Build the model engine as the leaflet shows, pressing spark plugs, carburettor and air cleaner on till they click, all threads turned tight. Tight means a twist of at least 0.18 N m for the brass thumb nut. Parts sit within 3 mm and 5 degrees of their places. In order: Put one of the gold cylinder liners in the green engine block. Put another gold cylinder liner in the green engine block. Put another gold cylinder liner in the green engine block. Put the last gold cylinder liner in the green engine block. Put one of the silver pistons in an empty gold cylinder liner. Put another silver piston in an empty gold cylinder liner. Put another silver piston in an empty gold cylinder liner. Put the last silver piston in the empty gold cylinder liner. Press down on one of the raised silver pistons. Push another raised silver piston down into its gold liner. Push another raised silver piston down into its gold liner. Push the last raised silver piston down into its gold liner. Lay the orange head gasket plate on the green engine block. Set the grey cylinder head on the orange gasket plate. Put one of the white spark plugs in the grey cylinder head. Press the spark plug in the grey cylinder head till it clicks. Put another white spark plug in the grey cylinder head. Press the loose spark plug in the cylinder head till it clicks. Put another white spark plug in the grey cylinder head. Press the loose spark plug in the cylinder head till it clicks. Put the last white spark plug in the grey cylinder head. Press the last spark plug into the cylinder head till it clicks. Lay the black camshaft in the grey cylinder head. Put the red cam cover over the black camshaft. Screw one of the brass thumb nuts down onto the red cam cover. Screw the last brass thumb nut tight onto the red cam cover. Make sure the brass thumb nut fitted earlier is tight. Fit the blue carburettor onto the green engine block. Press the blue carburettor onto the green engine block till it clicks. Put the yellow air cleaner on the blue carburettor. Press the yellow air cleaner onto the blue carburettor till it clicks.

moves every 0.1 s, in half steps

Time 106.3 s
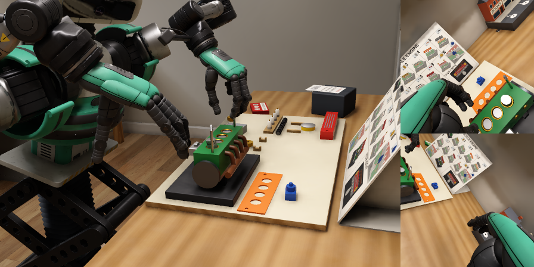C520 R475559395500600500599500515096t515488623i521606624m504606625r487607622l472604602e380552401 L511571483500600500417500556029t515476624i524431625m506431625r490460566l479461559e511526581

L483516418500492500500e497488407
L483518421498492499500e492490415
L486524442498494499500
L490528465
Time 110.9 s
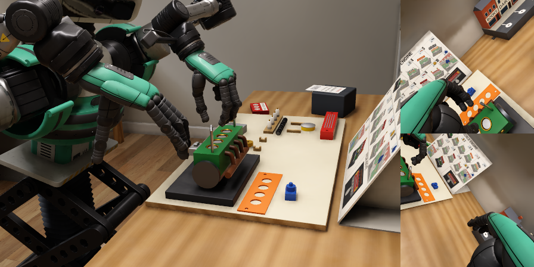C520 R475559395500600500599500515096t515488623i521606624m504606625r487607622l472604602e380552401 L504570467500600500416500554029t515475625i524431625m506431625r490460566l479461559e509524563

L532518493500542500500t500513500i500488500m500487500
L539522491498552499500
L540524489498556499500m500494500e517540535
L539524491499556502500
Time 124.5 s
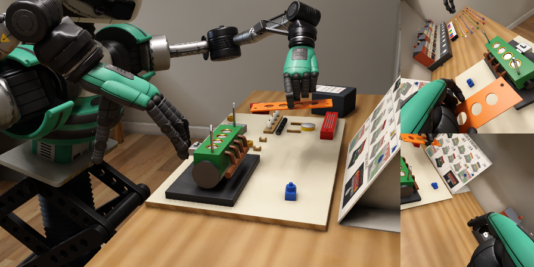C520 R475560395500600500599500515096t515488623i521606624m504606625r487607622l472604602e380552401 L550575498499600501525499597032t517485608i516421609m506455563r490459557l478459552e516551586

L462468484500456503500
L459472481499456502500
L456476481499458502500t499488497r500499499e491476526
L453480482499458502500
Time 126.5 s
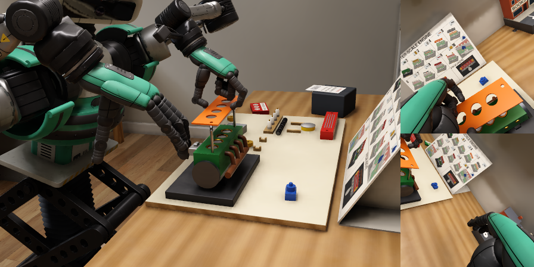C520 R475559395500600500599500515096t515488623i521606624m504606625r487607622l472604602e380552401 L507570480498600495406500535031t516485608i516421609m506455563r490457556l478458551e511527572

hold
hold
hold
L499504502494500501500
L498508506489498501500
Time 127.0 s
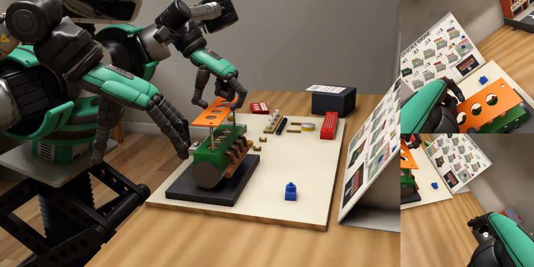C520 R475560395500600500599500515096t515488623i521606624m504606625r487607622l472604602e380552401 L506570480498600494406500534031t516485608i516421609m506455563r490457556l478458551e512527573

hold
L499500502
hold
hold
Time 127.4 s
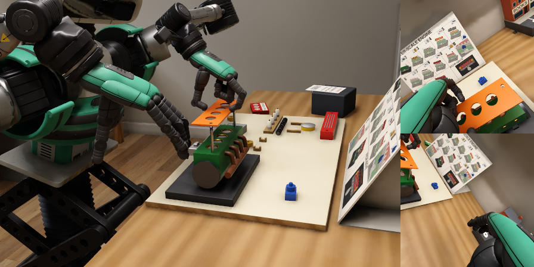C520 R475560395500600500599500515096t515488623i521606624m504606625r487607622l472604602e380552401 L506571480498600491406501534031t516485608i516421609m506455563r490457556l478458551e512528574

hold
L500500500
L500504500
L500506500
L500506500
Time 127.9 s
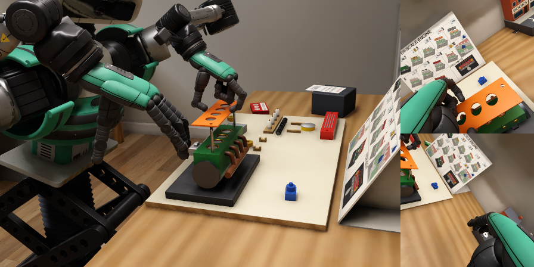C520 R475559395500600500599500515096t515488623i521606624m504606625r487607622l472604602e380552401 L506571480498600491406501534031t516485608i516421609m506455563r490457556l478458551e512528574

L500508500
hold
L500508500
hold
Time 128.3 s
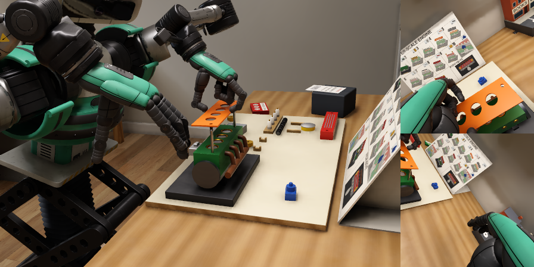C520 R475559395500600500599500515096t515488623i521606624m504606625r487607622l472604602e380552401 L506572480498600490406501534032t516485608i516421608m506455563r490457556l478458551e512529574

hold
L500504500
L500500500
L500496500
L500494500
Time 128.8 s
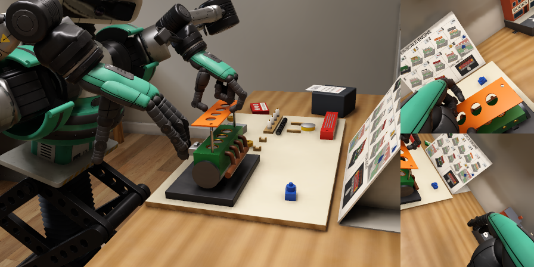C520 R475560395500600500599500515096t515488623i521606624m504606625r487607622l472604602e380552401 L506571480498600491406501534031t516484608i516421608m506455563r490457556l478458551e512529574

hold
hold
L500498500
hold
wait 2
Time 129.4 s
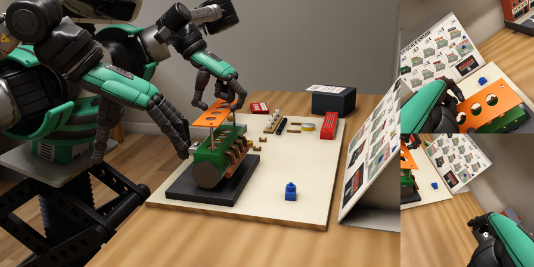C520 R475560395500600500599500515096t515488623i521606624m504606625r487607622l472604602e380552401 L506571480498600491406501534031t516484608i516421608m506455563r490457556l478458551e512528574

L502500501499500504500
L504502501498500509500
hold
L503500500497500503500
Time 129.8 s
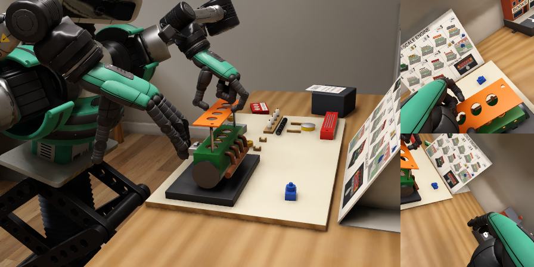C520 R475560395500600500599500515096t515488623i521606624m504606625r487607622l472604602e380552401 L507571480494599490406498534031t516484608i516421608m506455563r490457556l478458551e512530575

hold
hold
L497500503
L495500503
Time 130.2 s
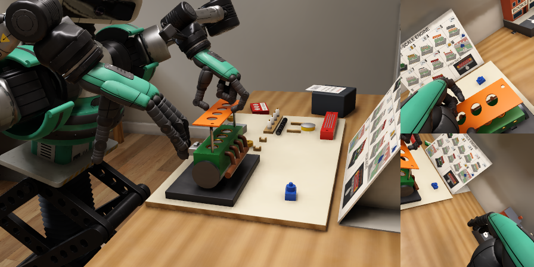C520 R475560395500600500599500515096t515488623i521606624m504606625r487607622l472604602e380552401 L507571480493599489406497534031t516484608i516421608m506455563r490457556l478458551e513530575

hold
hold
L500502500
L500506500
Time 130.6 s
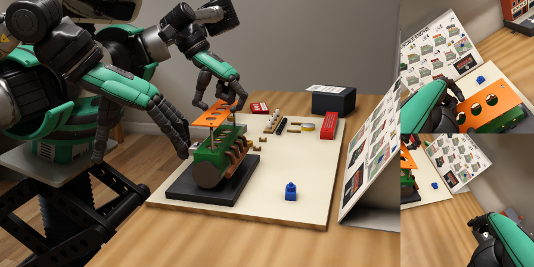C520 R475560395500600500599500515096t515488623i521606624m504606625r487607622l472604602e380552401 L507571480493599489406497534031t515484608i516421608m506455563r490457556l478458551e513530576

L500508500
L500508500t501488497i501513498
hold
hold
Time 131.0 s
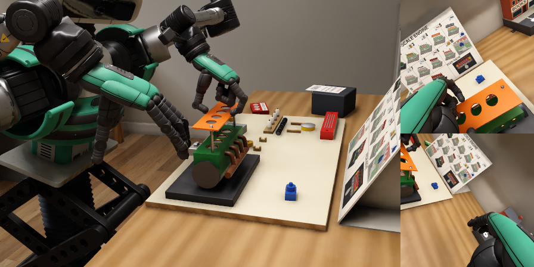C520 R475560395500600500599500515096t515488623i521606624m504606625r487607622l472604602e380552401 L506573480493599489406497534031t515484608i515421610m506455563r490457556l478458551e513531575

hold
hold
L500510500
L499522502e500502500
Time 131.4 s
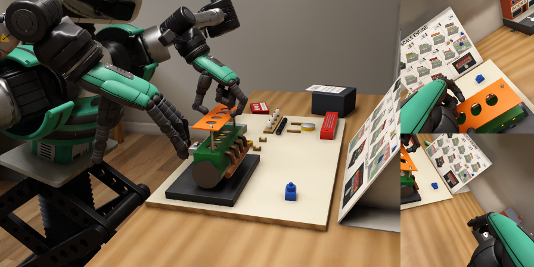C520 R475559395500600500599500515096t515488623i521606624m504606625r487607622l472604602e380552401 L507574480493599489406497534031t515485608i515421609m506455563r490457556l478458551e513531575

L499534502
L499548502
L501546498502500501500
L501532498
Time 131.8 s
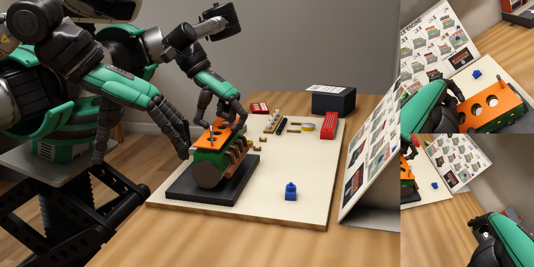C520 R475560395500600500599500515096t515488623i521606624m504606625r487607622l472604602e380552401 L507583480493599490406497534031t515484608i515421610m506455563r490457556l478458551e514534575

L498522499
L499518502
L500512500
L500508500
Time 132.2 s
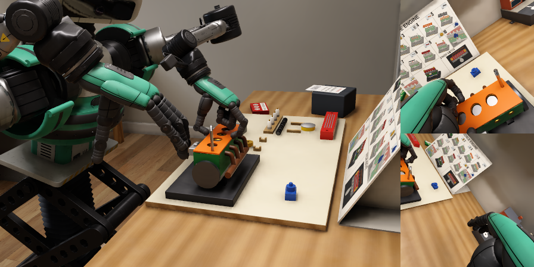C520 R475559395500600500599500515096t515488623i521606624m504606625r487607622l472604602e380552401 L507586480493599490406497534031t516484608i515421609m506455563r490457556l478458551e514536575

hold
hold
L500500500500500500500
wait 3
L500502500t501490497i501511497
L500504500502500501500t501496499i501505499
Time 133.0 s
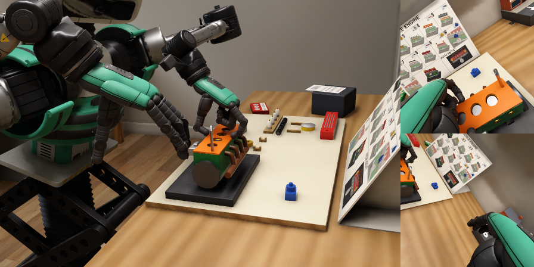C520 R475559395500600500599500515096t515488623i521606624m504606625r487607622l472604602e380552401 L507586480494599489406498534031t516484608i515421609m506455563r490457556l478458551e514536575

L500506500t500500501i500500501
Lt500501502i500499503
Lt499502502i499497504
L499500502t499503504i499497505
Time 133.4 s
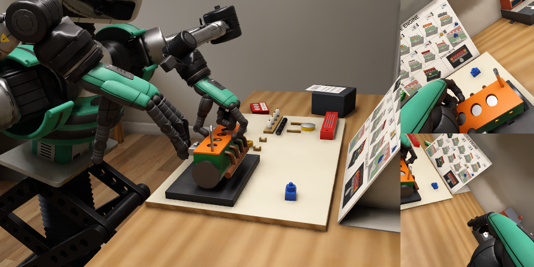C520 R475560395500600500599500515096t515488623i521606624m504606625r487607622l472604602e380552401 L507586480494599490406498534034t516486610i515419612m506455563r490457556l478458551e514536575

L500486500t499504506i500496507m500500501
L500468500t499505507i500496506m500501505r500502503l500500503
L498450499t500504505i500498503m500502507r500502506l501502505
L500440500m500502508r500501505l501503505
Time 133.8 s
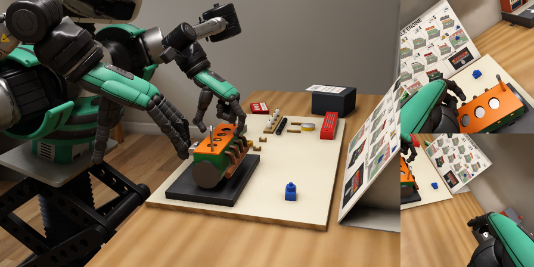C520 R475560395500600500599500515096t515488623i521606624m504606625r487607622l472604602e380552401 L507580480493599490406497534041t514491617i515414619m506456567r490459559l478459553e514534575

L500448500m500500506r500500503l501502505
L500460500m500499504r500500502l500500503e494482501
L500478500r500500502l500500502e495486503
Lm500500502l500500502
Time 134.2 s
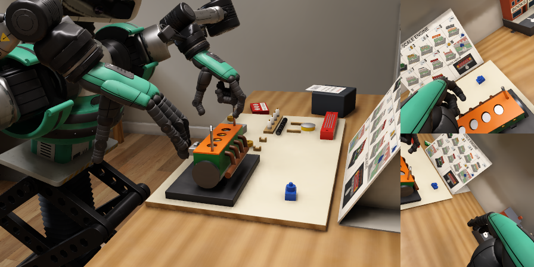C520 R475559395500600500599500515096t515488623i521606624m504606625r487607622l472604602e379551401 L506571480493599490406497534041t515492618i515415618m506456573r490459563l479460558e513530575

Lr500500502
Lr500500502
hold
Lr500500502
Li501499501
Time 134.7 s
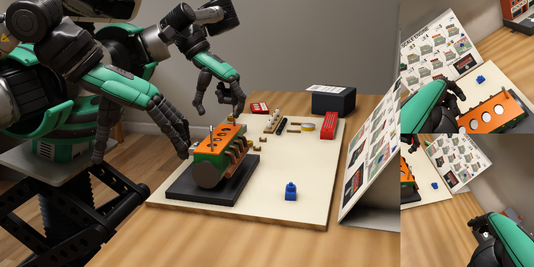C520 R475560395500600500599500515096t515488623i521606624m504606625r487607622l472604602e380551401 L507572480493599490406497534041t515492618i515415618m506457574r490459566l479461559e513530575

Lt501504503i502494504m499499511
Lt501511506i505486507m499487534
Lt500517505i505486505m499456547
Lt500515502i506489502m501442538
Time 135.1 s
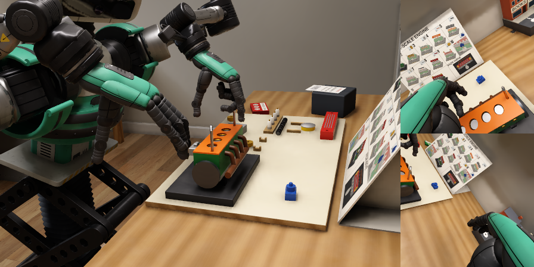C520 R475560395500600500599500515096t515488623i521606624m504606625r487607622l472604602e379551401 L507572480493599490406497534074t515506624i520400625m505434617r490459566l479461559e513530575

Lt502509500i505494499m501451518
Lt500504499i503496499m501473503
hold
Lm500496500
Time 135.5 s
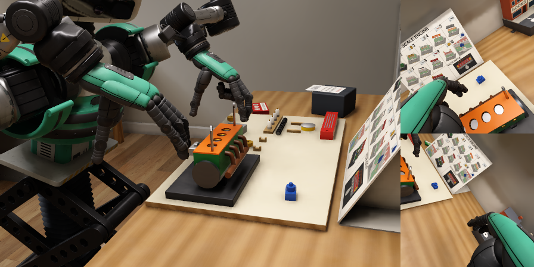C520 R475560395500600500599500515096t515488623i521606624m504606625r487607622l472604602e379551401 L507572480493599490406497534096t516512623i523395624m506395625r490459566l479461559e513530575

L499500504500508500500t499490502i500509502m500506500
L500500516500524500500t499485502i500515502m500512500
L504500529500540500500t500483501i500515501
L505500541501554498500i500510500m500512500
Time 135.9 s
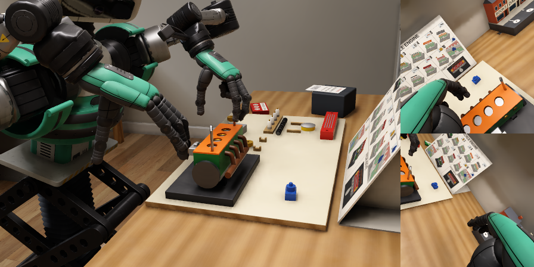C520 R475560395500600500599500515096t515488623i521606624m504606625r487607622l472604602e379551401 L507572484492599492416497554073t515496625i523410626m506406625r490459566l479461559e513533582

L504498545501562498500t500498500i500499500m500502500
L504500545500564500500t500490500i500505500m500508500r500500498l500500499
L504500545500564500500t500499500i500502500m500503500r500501500l500501500e484530570
L504500545500564497500
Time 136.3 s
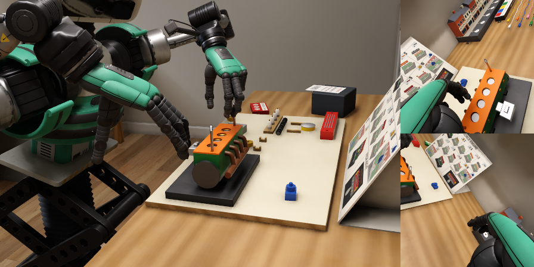C520 R475560395500600500599500515096t515488623i521606624m504606625r487607622l472604602e380552401 L508572495490600497450498587062t515490625i523414626m506413625r490460566l478461559e511540599

L504498545500564497500t500504500r500500501l500500501
L504498545500564497500
L504500545500564497500
L504502545500564497500
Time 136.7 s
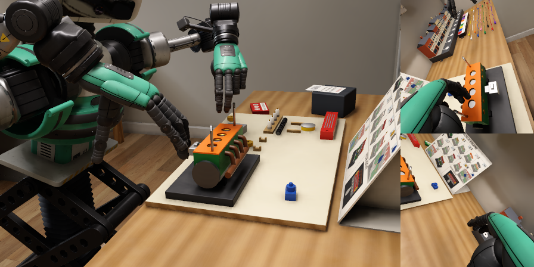C520 R475559395500600500599500515096t515488623i521606624m504606625r487607622l472604602e380552401 L509572505493600501497498600066t515494625i523413626m506413625r490460566l478461560e508547608

L504500545500564497500
L506500546501564498500
L504500545500564500500e501508498
L504500545498564499500
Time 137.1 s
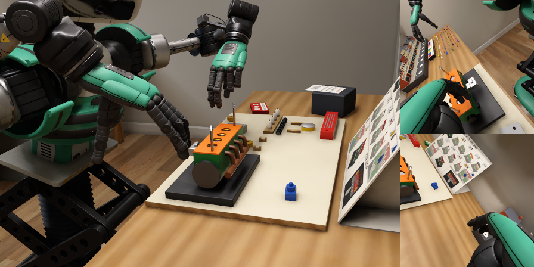C520 R475560395500600500599500515096t515488623i521606624m504606625r487607622l472604602e380552401 L510572514495600504538499593066t515494625i523413626m506413625r490460566l478461560e507551610

L504500545498564499500
L504502545500564497500
L504502545500564497500
L504504545498564499500e508502484
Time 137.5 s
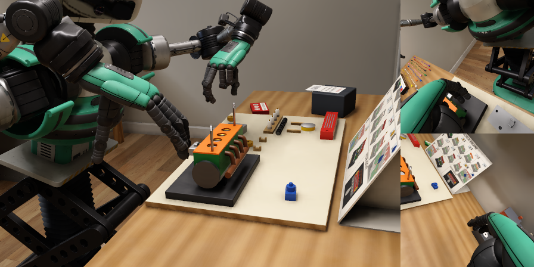C520 R475559395500600500599500515096t515488623i521606624m504606625r487607622l472604602e380552401 L511572525498600503580499560066t515494625i523413626m506413625r490460566l478461560e508553608

L504508545498564499500e506502490
L504512545500564500500e507506485
L504518542500566500500e507510485
L504522539498566499500e507508485
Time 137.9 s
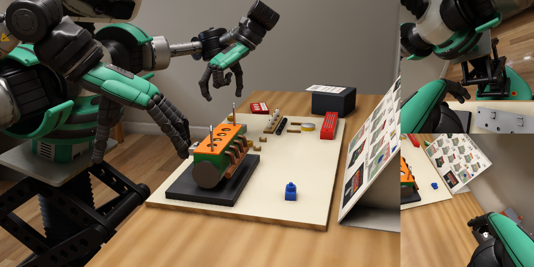C520 R475559395500600500599500515096t515488623i521606624m504606625r487607622l472604602e380551401 L512575533499600502598500521066t515494625i523413626m506413625r490460566l478461560e509554606

L503530537498564499500e504486493
L503534531500564500500e499454502
L502538525500562500500e498442496
L501546521500558500500e499456492
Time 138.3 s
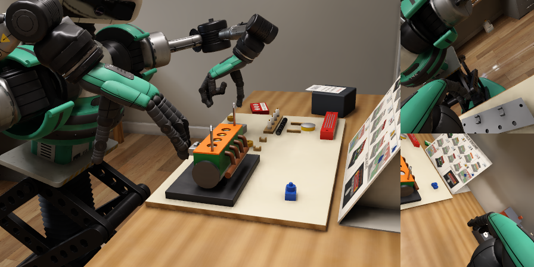C520 R475559395500600500599500515096t515488623i521606624m504606625r487607622l472604602e380552401 L512583540500600501595500468066t515494625i523413626m506413625r490460566l478461560e509547605

L500552516498546499500e498472496
L501560508500524500500e500488497
L502552504500506500500e500498500
L500526503
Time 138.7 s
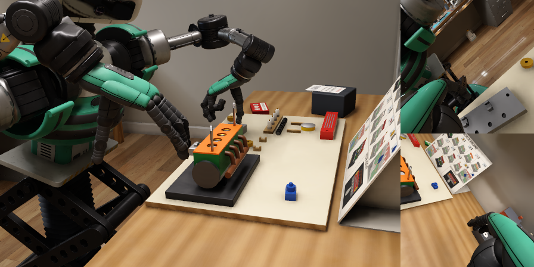C520 R475560395500600500599500515096t515488623i521606624m504606625r487607622l472604602e380552401 L513595542500600500589500454066t515494625i523413626m506413625r490460566l478461560e509544605

hold
hold
hold
L501512498
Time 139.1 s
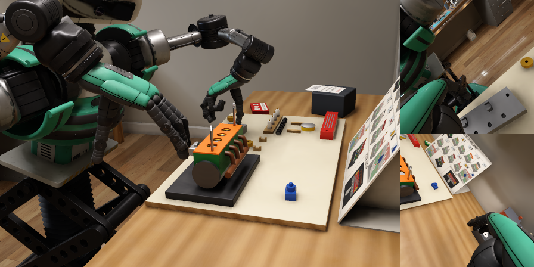C520 R475559395500600500599500515096t515488623i521606624m504606625r487607622l472604602e380552401 L513595542500600500589500454066t515494625i523413626m506413625r490460566l478461560e509544605

L501524496
L501532496
L501534496
L500532500
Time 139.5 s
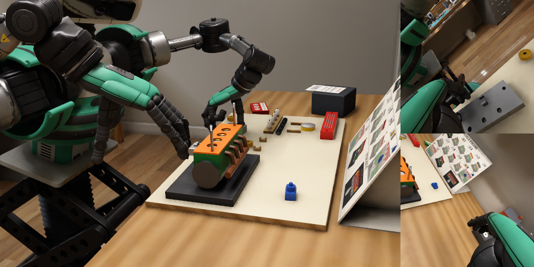C520 R475560395500600500599500515096t515488623i521606624m504606625r487607622l472604602e380552401 L513602541500600501589500454066t515494625i523413626m506413625r490460566l478461560e510547604

L500526500
L500520500
L500514500
hold
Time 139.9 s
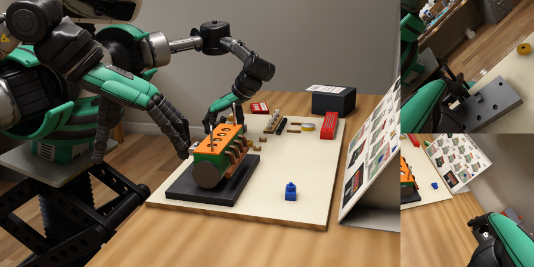C520 R475560395500600500599500515096t515488623i521606624m504606625r487607622l472604602e380552401 L513606541500600500589500454066t515494625i523413626m506413625r490460566l478461560e510549604

hold
hold
Lt500495500i500504500m500505500
hold
Lm500505500
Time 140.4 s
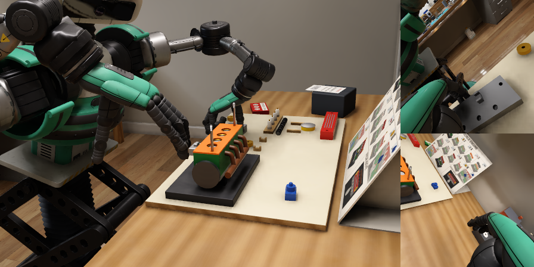C520 R475560395500600500599500515096t515488623i521606624m504606625r487607622l472604602e380552401 L513606541500600500589500454060t515491625i523416626m506416626r490460566l478461560e510549604

Lt500496500i500504500m500505500
Lt500496500i500504500m500505500
Lt500496500i500504500m500505500
Lt500501500i500501500m500500499
Lt500490499i500504499m500505498r500500499l501500499
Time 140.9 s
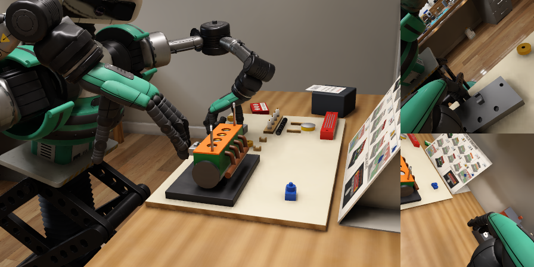C520 R475560395500600500599500515096t515488623i521606624m504606625r487607622l472604602e380552401 L513606541500600500589500454054t515489625i523420626m506420626r490460566l478461560e510549604

Lt501479497i500509499m500510498r500500497l501500497
Lt502470494i499514498m500514497
Lr500500497
Lt502470493i499515497m500516496r500500497l501500497
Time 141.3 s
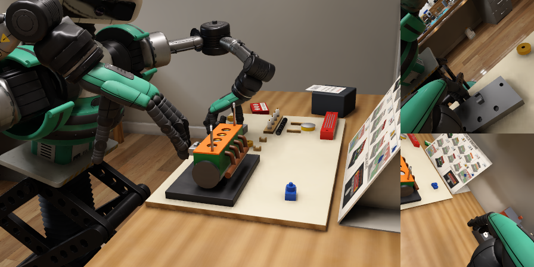C520 R475560395500600500599500515096t515488623i521606624m504606625r487607622l472604602e380552401 L513606541500600500589500454050t515486624i524421625m506421625r491460563l479461557e510549604

L499492502
L500480500r500500497e498484499
L498458499r499500497l500500498
L498432499
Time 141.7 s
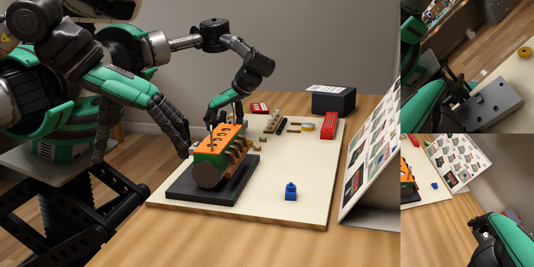C520 R475559395500600500599500515096t515488623i521606624m504606625r487607622l472604602e380552401 L513602541500600500589500454050t515486624i524421625m507421625r491460560l480461554e509546604

L500426497500484500500i498515498r500499497l500500498
L501434493500460500500
L501446490500444500500r500499498l500499498e485484524
L499450486500438500500e485482521
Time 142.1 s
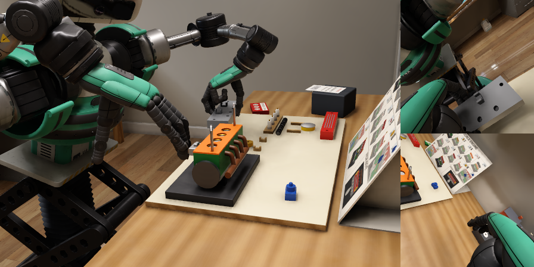C520 R475560395500600500599500515096t515488623i521606624m504606625r487607622l472604602e380552401 L513588540501600500598500478050t515486624i523421625m507421625r491459557l479460552e507542607

L498450480500438500500e485484521
L496454476500438500500r499499499l500499499e485488521
L496458471500438500500e486490520
L495460465500438500500e487492518
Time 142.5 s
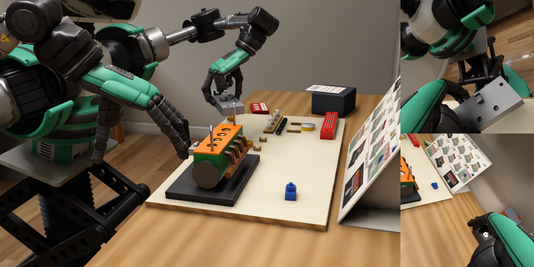C520 R475560395500600500599500515096t515488623i521606624m504606625r487607622l472604602e380552401 L512579536500600500598499519050t515486624i523421625m507421625r490459556l478459551e504539612

L495466462500438500500r500498499l500499500e486492517
L495470459500438500500e486490517
L496472458500438500500e487486513
L496476455500440500500e488486511
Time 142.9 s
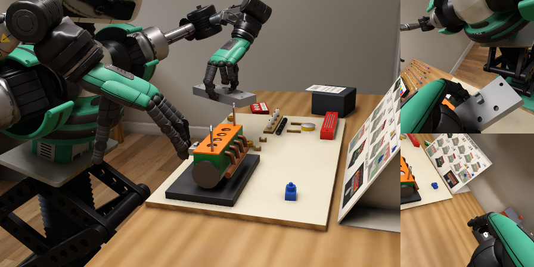C520 R475560395500600500599500515096t515488623i521606624m504606625r487607622l472604602e380552401 L511571526500600501575499566050t515486624i523421625m507421625r490457555l478458551e501537614

L493478452498440499500e489488509
L494480451498438499500e491484505
L496480452498438499500e490478502
L494480454500438500500e493474496
